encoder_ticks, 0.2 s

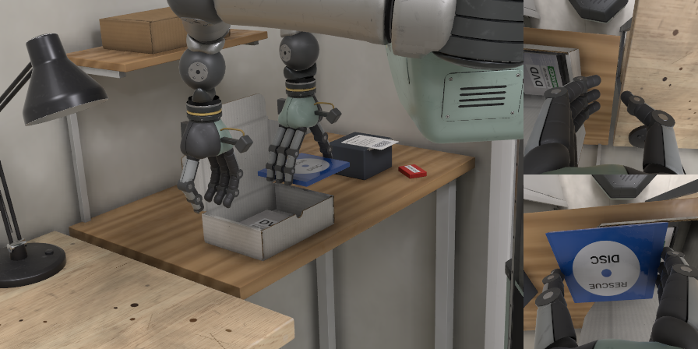R joints 71 100 -88 141 -76 -12 81, 257 -415 120, 0 0 -100, 65 76 0, 126, tips 0 -80 143, 23 76 145, 0 76 145, -23 77 145. L joints 98 -20 -107 76 -71 10 56, 432 -193 140, 4 -2 -100, 65 76 1, 30, tips 0 24 145, 23 -23 146, 0 -24 147, -23 -23 147. Torso joints 877. Base. Camera 300 1105 616, 3 -95 -32, -100 -1 -6
2853,3184,1044,3652,1179,1916,2967,126,0,-80,143,23,76,145,0,76,145,-23,77,145,3165,1823,826,2909,1239,2161,2680,30,0,24,145,23,-23,146,0,-24,147,-23,-23,147,877,0,0,2048

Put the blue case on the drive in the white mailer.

2855,3050,1069,3627,1134,1910,3084,123,0,-64,149,23,69,148,0,62,149,-23,70,148,3165,1823,826,2910,1239,2160,2681,30,0,24,145,23,-23,146,0,-24,147,-23,-23,147,877,0,0,2048
